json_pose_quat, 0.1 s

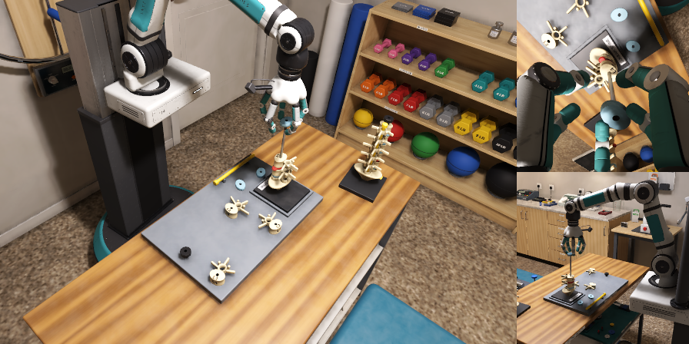R 573 3 309, -2 0 -100, 13 99 0, 57, tips 0 -36 147, 34 -11 147, 22 29 147, -22 29 147, -34 -11 147. Base. Camera 943 -790 921, -35 65 -68, 84 54 8
{"arm": {"position": [0.573, 0.003, 0.309], "rotation": [0.009, -0.065, -0.998, -0.002], "gripper": 0.057, "thumb": [0.000, -0.036, 0.147], "index": [0.034, -0.011, 0.147], "middle": [0.022, 0.029, 0.147], "ring": [-0.022, 0.029, 0.147], "little": [-0.034, -0.011, 0.147]}, "base": [0.000, 0.000, 0.000]}

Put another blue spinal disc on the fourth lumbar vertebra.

{"arm": {"position": [0.574, 0.004, 0.302], "rotation": [0.008, -0.065, -0.998, -0.002], "gripper": 0.042, "index": [0.035, -0.011, 0.147], "middle": [0.013, 0.028, 0.144], "ring": [-0.013, 0.028, 0.145]}}
